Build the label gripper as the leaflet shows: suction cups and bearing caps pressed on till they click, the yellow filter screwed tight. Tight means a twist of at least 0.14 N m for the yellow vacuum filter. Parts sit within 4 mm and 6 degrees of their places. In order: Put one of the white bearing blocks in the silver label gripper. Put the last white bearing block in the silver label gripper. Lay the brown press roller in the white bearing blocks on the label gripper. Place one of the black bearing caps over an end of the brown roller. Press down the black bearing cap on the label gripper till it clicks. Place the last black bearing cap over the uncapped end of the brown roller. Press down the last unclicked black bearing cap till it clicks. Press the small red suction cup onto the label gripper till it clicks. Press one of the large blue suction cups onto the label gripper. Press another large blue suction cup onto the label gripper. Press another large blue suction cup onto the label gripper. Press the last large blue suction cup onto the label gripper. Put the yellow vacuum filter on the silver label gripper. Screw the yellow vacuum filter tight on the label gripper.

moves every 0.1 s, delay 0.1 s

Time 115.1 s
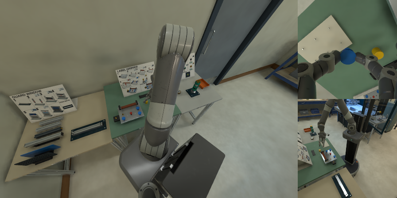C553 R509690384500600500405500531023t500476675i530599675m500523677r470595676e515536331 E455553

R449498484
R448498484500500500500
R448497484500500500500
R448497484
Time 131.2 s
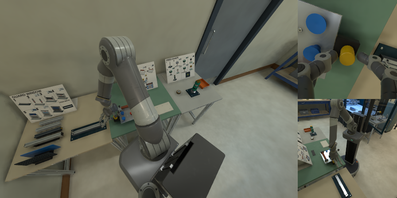C553 R424700353500600500433500426038t500469676i530621660m500530678r470622659e474547338 E455553

R500500500500448500500i500503497
R500500500500448500500i500503497
R500501500500449500500i500503497
R500501500500452500500t500505500i500505495m500496500
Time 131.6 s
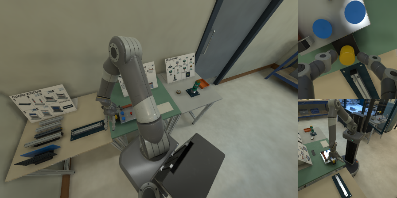C553 R424700353500600500498500400038t500469676i530619662m500530678r470624657e479549343 E455553

R500500500500469500500m500495500
R500500500500489500500t500505500m500495500
R500500500500497500500t500505500i500506495m500495500
R500500500500502500500t500503499i500505495m500495499
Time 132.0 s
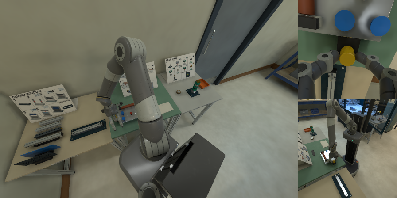C553 R424701353500600500545500411029t500473676i530619662m500525678r470624657e482551346 E455553

R500500500500522500500t500511496i500502498m500483494r500495504
R500500500500543500500t500519493i500496504m500472488r500493506e493496493
R500499500500551500500t500519492i500492506m500471487r500492506
R500499500500552500500t500520492i500492506r500492506
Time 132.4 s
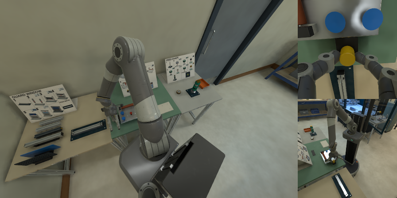C553 R424701353500600500514500401024t500475676i530621660m500522678r470620660e480550345 E455553

R500499500500553500500t500519493i500492506m500472488r500492506
R500499500500553500500t500518493i500492505r500492505
R500499500500552500500i500492505m500473489r500492505
R500499500500552500500t500517494i500492505r500492505
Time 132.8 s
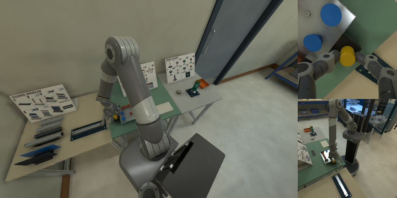C553 R424701353500600500430500429024t500476675i530609668m500522678r470609668e473547338 E455553

R500499500500552500500i500492505r500492505
R500499500500552500500i500492505m500474489r500492504
R500499500500552500500i500493504r500492504
R500499500500552500500
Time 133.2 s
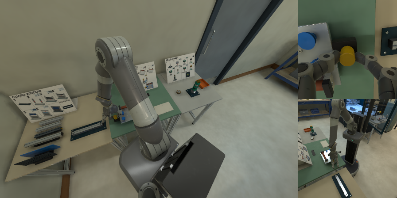C553 R424701353500600500400500492024t500476675i530601674m500522678r470601673e469546333 E455553

R500499500500551500500
R500499500500548499500t500513496i500499500m500480493
R500499500500530499500t500504499i500501500m500493498r500501500
R500499500501511500500t500499500m500501500r500502499
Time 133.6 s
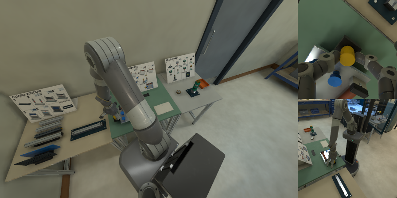C553 R424701353500600500427501569024t500475676i530597676m500523678r470596676e463545326 E455553

R500499500501503500500t500498500m500502500r500501499
R500500500500498500500t500497500m500503500
R500500500500478500500t500496500m500504500
R501500500500458500500t500496500i500511493m500504500r500513493
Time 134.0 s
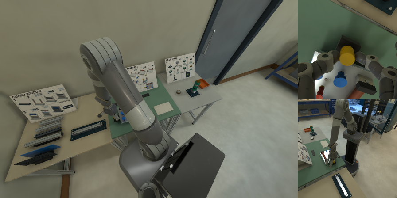C553 R424701353500600500427500568030t500472676i530599676m500526678r470597675e463544327 E455553

R501500500500449500500i500513492m500503500r500517490
R500500500500447500500i500519487r500516490
R500500500500447500500i500514490r500513491
R500500500500448500500i500512491r500510493
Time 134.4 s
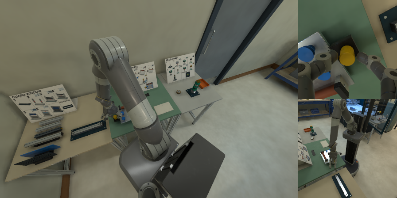C553 R424701353500600501400500507037t500469676i530612667m500529678r470612667e467545331 E455553

R501500500500448499500i500507494r500508494
R500500500500448499500r500505496
R499500500500448500500i500503497r500503497
R500500500499448500500
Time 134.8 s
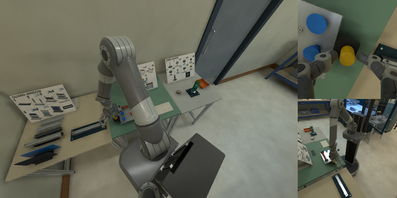C553 R424700353500600501427500432037t500469676i530622660m500529678r470623659e473547337 E455553

R501500500499448500500
R500500501500448500500
R500501500500448500500
R500500500500452500500t500505500i500503497m500496500
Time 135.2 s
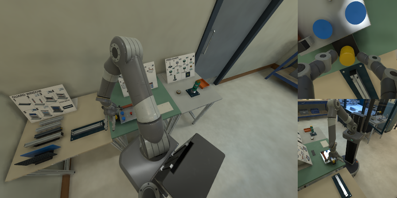C553 R424701353500600500499500400037t500469676i530622659m500529678r470624657e479550343 E455553

R500500500500469500500m500495500
R500500500500487500500t500505500m500495500
Rt500505500i500503497m500495500
Rt500506498i500502498m500491497r500499501
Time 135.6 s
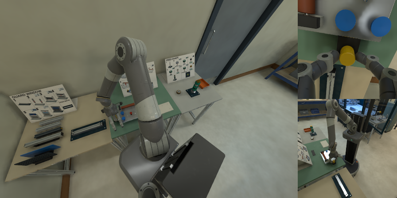C553 R424701353500600500548500412028t500473676i530621660m500525678r470624657e482552347 E455553

Rt500514495i500499501m500479492r500496504
Rt500521491i500495504m500469485r500493506
R500499500500504500500t500519492i500493506m500471487r500492506
R500499500500522500500t500519493i500492506r500492506
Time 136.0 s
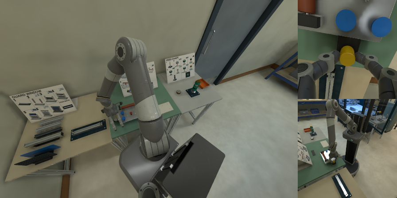C553 R424701353500600500546500411024t500475675i530618663m500522677r470619661e482552347 E455553

R500499500500542500500t500520492i500493505m500470487r500492506
R500499500500551500500i500495503r500492505
R500499500500553500500r500492505
R500499500501553500500r500492505
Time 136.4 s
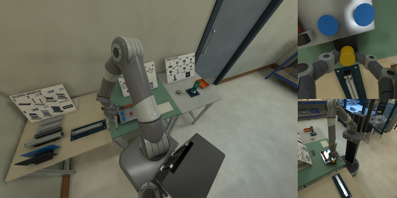C553 R424701353500600500495500400024t500476675i530607671m500522677r470611668e479550343 E455553

R500499500501552500500r500492505
R500499500500552500500i500505497r500492504
R500499500500552500500r500492504
R500499500500552500500e490496488
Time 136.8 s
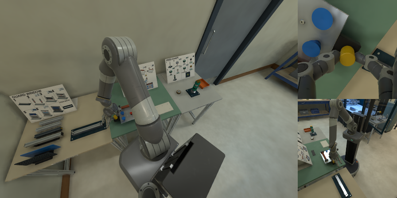C553 R424701353500600500418500443023t500476675i530604673m500522677r470599674e471546336 E455553

R500499500500552500500
R500499500500552500500
R500499500500552500500
R500499500500552500500
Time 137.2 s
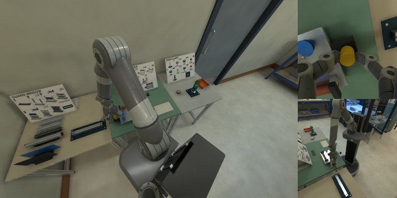C553 R424701353500600500402500521023t500476675i530608670m500522677r470596676e466545330 E455553

R500499500500548500500t500515495m500477491r500499500
R500499500500530500500t500505499m500492498
R500499500500511500500t500499500m500501500r500501500
R500499500500503499500t500498500m500502500r500501500
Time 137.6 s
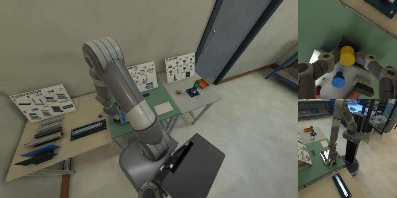C553 R424701353500600500429500571025t500475676i530608670m500523678r470595676e463544327 E455553

R500500500500498499500t500497500m500503500
R500500500500478500500t500496499m500503499
R501500500500457500500
R501500500500449500500i500502499m500502500r500503498
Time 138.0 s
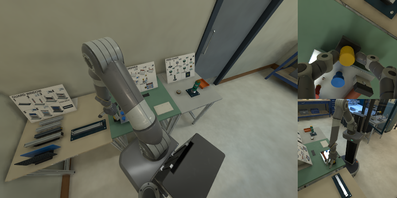C553 R424701353500600500416500554032t500471675i530608670m500526677r470596676e465545329 E455553

R500500500500448500500i500508494m500502501r500516491
R500500500500448500500t500499501i500507495m500502501r500517490
R500500500500447500500t500499501i500512490r500516490
R501500500500448500500i500510492m500501500r500514490
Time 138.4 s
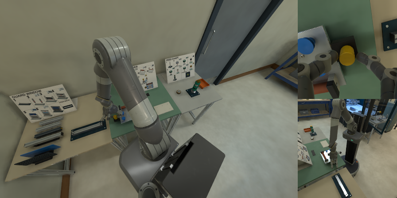C553 R424701353500600500401500486036t500469675i530611668m500528678r470608669e469546333 E455553

R500500500500448500500i500509492r500511491
R500500500500448500500i500509492r500507494
R500500500500448500500i500508493r500504497
R500500500500448500500i500506494
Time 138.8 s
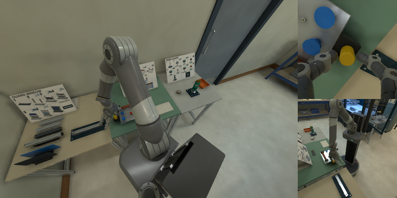C553 R424701353500600500443500418038t500468676i530618663m500529678r470622659e475548339 E455553

R500500500500448500500i500505496
R500500500500448500500i500504496
R500500501500452500500t500504500i500503497m500496500
R500501500500470500500t500505500m500495500
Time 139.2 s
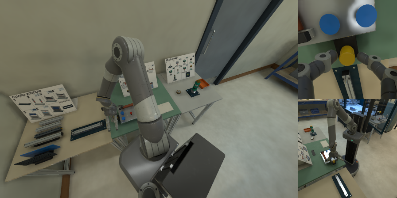C553 R424701353500600500529500404037t500469676i530622659m500529678r470625657e482551346 E455553

R500500500500489500500t500505500
R500500500500497500500t500505500m500495500
R500500500500502500500t500502499m500497499
R500500500500522500500t500510497i500502498m500484495r500498502
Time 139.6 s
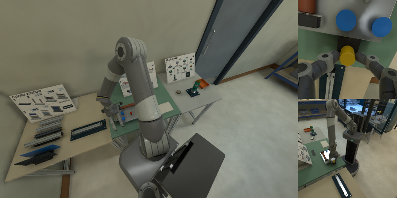C553 R424701353500600500547500412028t500474676i530620661m500524678r470624657e482552347 E455553

R500500500500542500500t500518493i500498502m500472488r500494505e492495493
R500499500500551500500t500522491i500495504m500467485r500491507
R500499500500553500500i500493505r500492506
R500499500500552500500i500493505r500492506
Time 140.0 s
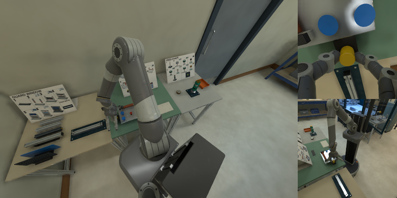C553 R424701353500600500496500400024t500475675i530617663m500522677r470619662e479550344 E455553

R500499500500552500500t500520492i500492505m500469486r500492505
R500499500500552500500i500492505r500492505
R500499500500552500500i500492505r500492505
R500499500500552500500i500493504r500492505
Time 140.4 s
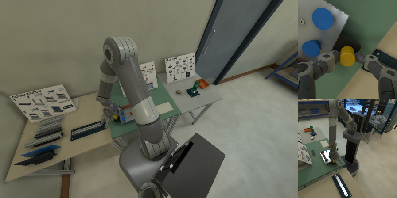C553 R424701353500600500419500442024t500476675i530606671m500522677r470608669e472547337 E455553

R500499500500552500500i500495503r500492505
R500499500500552500500i500496502m500470487r500493503
R500499500500552500500
R500499500500552499500t500520493i500498501r500497501
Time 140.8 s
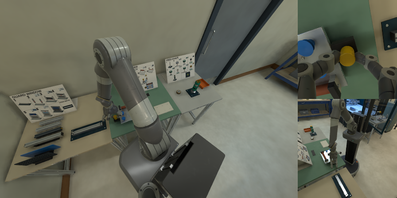C553 R424701353500600500400500509024t500476675i530601674m500522677r470599675e468546332 E455553

R500499500500548499500t500515495m500477491r500498501
R500499500500530500500t500505499i500501500m500492498r500500501
R500499500500511500500t500499500m500501500r500501500
R500499500500503500500t500498500m500502500
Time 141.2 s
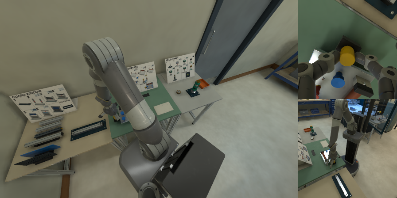C553 R424701353500600500429500570025t500475676i530600675m500523678r470597676e463545327 E455553

R500500500500498500500t500497499m500503499
R500500500500478500500t500497499m500504499
R501500500500457500500t500497500m500503500
R501500500500449500500t500498500i500504497r500505497
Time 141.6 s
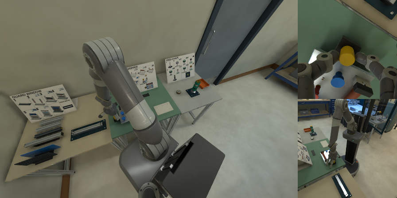C553 R424701353500600500415500553032t500471675i530600675m500527677r470597675e465545329 E455553

R501500500500448500500i500511493m500502501r500515491
R500500500500448500500t500498500i500513492r500519488
R500500500500448500500i500514490r500516489
R500500500500448500500i500511492r500513490
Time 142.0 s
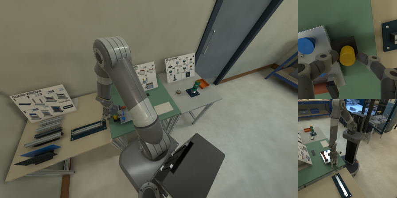C553 R424701353500600500401500485036t500470675i530610669m500529678r470610668e469546334 E455553

R500500500500448500500i500509492r500509493
R500500500500447500500
R500500501500448500500i500508493
R500500501500448500500i500505496r500501499
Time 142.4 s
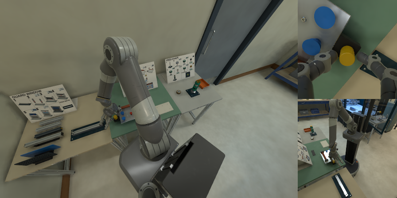C553 R424701353500600500444500417037t500469675i530619662m500529678r470624658e475548340 E455553

R500500500500448500500i500505496
R500500500500448500500e514509514
R500500500500451500500t500503501m500496500
R500500500500469500500t500504501m500495500
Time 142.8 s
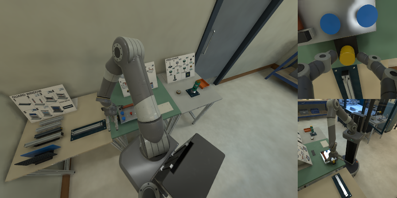C553 R424701353500600500522500402037t500469675i530624658m500529678r470625657e481551346 E455553

R500500500500487500500t500504500m500495500
Rt500505500m500495500
Rt500501500m500499500
Rt500506498i500500499m500491497r500497503
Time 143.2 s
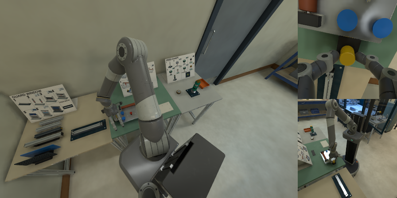C553 R424701353500600500550500413029t500473676i530623659m500524678r470625657e483552348 E455553

Rt500514495i500497502m500478491r500493506
R500500500500504500500t500521492i500494505m500467485r500493506
R500500500500522500500t500521492i500494505m500468485r500492506
R500500500500542500500t500521492i500495504m500467485r500492506
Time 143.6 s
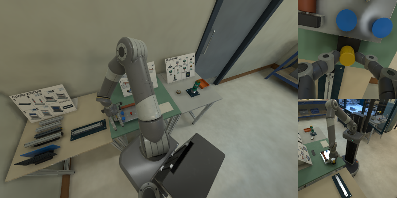C553 R424701353500600500547500412024t500475675i530616664m500522677r470619662e483552348 E455553

R500499500500551500500i500496503r500492506
R500499500500553500500t500520492i500496503m500468486r500492505
R500500500500553500500m500469486r500492505
R500499500500552500500t500519493i500498501m500470487r500492505
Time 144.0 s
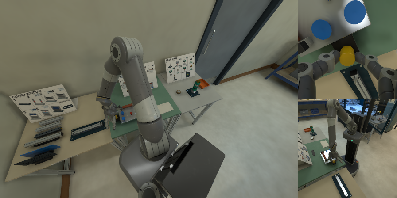C553 R424701353500600500477500403023t500475675i530610669m500522677r470610669e478549343 E455553

R500499500500552500500r500492505
R500500500500552500500
R500500500500552500500i500496502
R500499500500552500500
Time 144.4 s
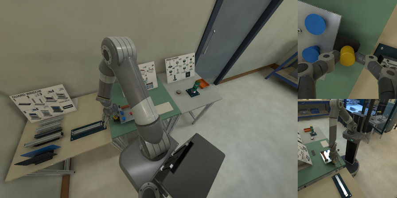C553 R424701353500600500409500458023t500475675i530608670m500522677r470600675e471546335 E455553

R500499500500552500500t500518493i500495503m500471487
R500500500500552500500i500494503
R500500500500552500500
R500499500500549499500t500514495i500498501m500477491
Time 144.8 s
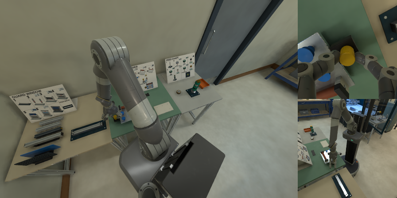C553 R424701353500600500404500528023t500475675i530602673m500522677r470599675e466545331 E455553

R500499500500530499500t500505499i500502499m500492498
R500499500500511500500t500499500i500503498m500501500
R500500500500503500500t500498500m500502500
R500500500500498500500t500497500m500503500
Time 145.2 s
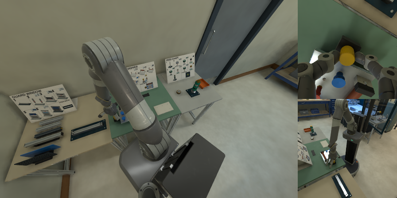C553 R424701353500600500429500570027t500474676i530602673m500524678r470599675e463545327 E455553

R500500500500478500500t500496500i500501500m500504500
R501500500500457500500m500503500e513502514
R501500500500449500500i500504498m500502500r500505497
R500500500500448500500i500512492m500502500r500514491
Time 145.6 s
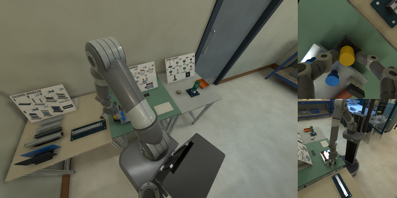C553 R424701353500600500406500533034t500470676i530604672m500527678r470599675e467545331 E455553

R500500500500447500500t500499500i500514490r500515491
R500500500500448500500i500514490r500515490
R501500500500448500500t500499500i500510492r500512490
R500500500500448500500i500506495r500508493
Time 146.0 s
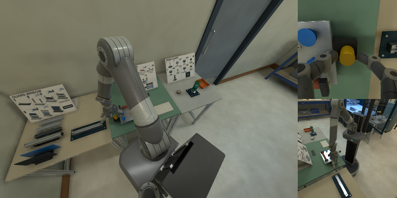C553 R424701353500600500407500463037t500469676i530617663m500529678r470615665e471547336 E455553

R500500500500448500500i500503497r500506495
R500500501500448500500i500505496
R500500500500448500500
R500501500500448500500i500503497
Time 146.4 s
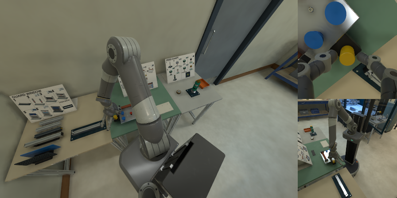C553 R424701353500600500472500404037t500468676i530623659m500529678r470625657e478550343 E455553

R500500500500448500500
R499500500500451500500t500504500m500496500
R500500500500470500500t500505500m500495500
R500500500500489500500t500505500m500495500
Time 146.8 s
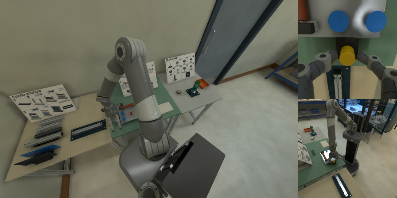C553 R424701353500600500540500408036t500469676i530625657m500528678r470624657e482552347 E455553

R500500500500497500500t500505500m500495500
R500500500500502500500t500502499m500497499
R500500500500522500500t500509497i500496504m500485495r500498502
R500500500500543500500t500517493i500493506m500473488r500494505
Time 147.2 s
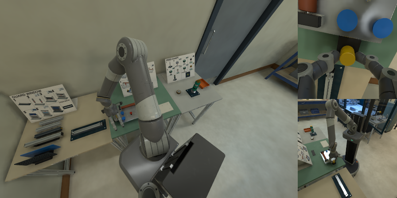C553 R424701353500600500544500410027t500474676i530625657m500524678r470624657e482552347 E455553

R500500500500551500500t500521492i500493506m500467485r500491508
R500499500500552500500i500492506r500492507
R500499500500552500500t500521492i500492506m500468485r500492506e490494490
R500499500500552500500i500492506r500493505
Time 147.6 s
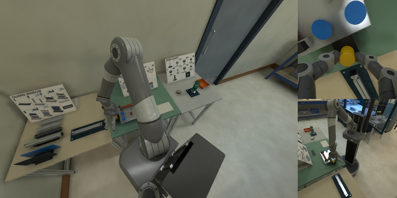C553 R424701353500600500478500402023t500475675i530617663m500522677r470617664e478550343 E455553

R500499500500552500500i500492505r500495503
R500499500500552500500i500492505m500467485
R500499500500552500500i500493504r500502499
R500499500500552500500i500492504
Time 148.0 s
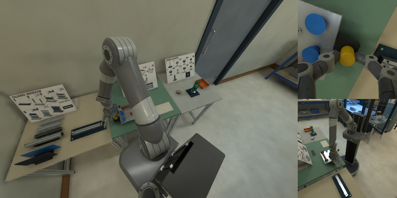C553 R424702353500600500410500457023t500476675i530606671m500522677r470604673e471547336 E455553

R500499500500552500500
R500499500500552500500i500494503
R500499500500552500500i500494502r500501499
R500499500500548500500t500516494i500497501m500475490
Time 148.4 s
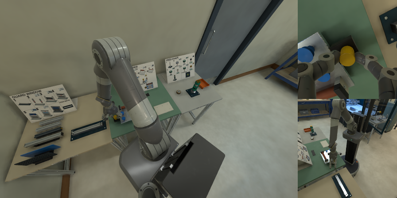C553 R424702353500600500404500527023t500476675i530599674m500522677r470607671e467546332 E455553

R500499500500530500500t500505498i500501499m500491497r500501500
R500499500500511500500t500499500i500504498m500501500
R500499500500503500500t500498500m500502500
R500499500500498499500t500497500m500503500
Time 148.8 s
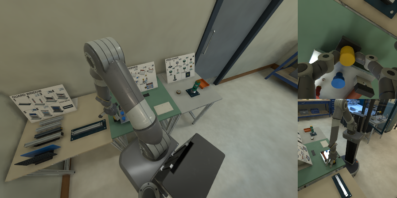C553 R424702353500600500427500568026t500474675i530597675m500523678r470605672e464545328 E455553

R500500500500479499500t500497500m500503500r500499501
R501500500500458500500t500497500i500501500
R501500500500448500500r500500501
R501500500500447500500i500511494m500502500r500509494
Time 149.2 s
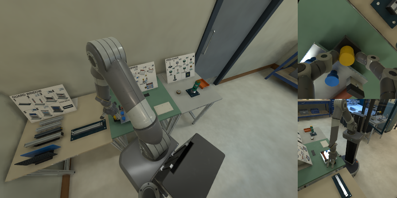C553 R424701353500600500409500542033t500471675i530599674m500527678r470607671e466545330 E455553

R500500500500447500500t500499500i500518489m500502500r500508495
R500500500500447500500t500499500i500519488r500513490
R500500500500448500500i500513490m500501500r500508494
R500501500500448500500i500508494r500509492
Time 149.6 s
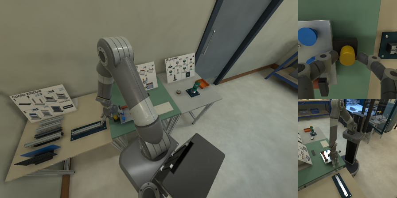C553 R424701353500600500408500461036t500469675i530616664m500529678r470614666e471547336 E455553

R500501500500448500500t500499500i500505496r500506494
R500500500500448500500r500505496
R500500500500448500500i500501499
R500500500500448500500
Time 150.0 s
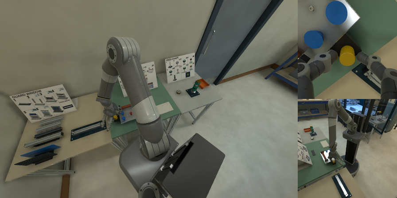C553 R424701353500600500465500406037t500469675i530625657m500529678r470623658e477549342 E455553

R500500500500448500500
R500500500500451500500t500503500m500496500e514509514
R500500500500468500500t500507500m500494500
R500500500500487500500t500505499i500501499m500492498r500499501
